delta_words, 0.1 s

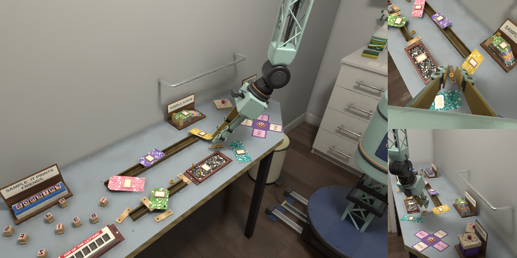R 107 665 852, -54 84 1, 1 -1 100, 25. Camera 726, 1 59 81, 100 -1 0

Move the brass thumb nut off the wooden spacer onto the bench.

R right 1 down 4
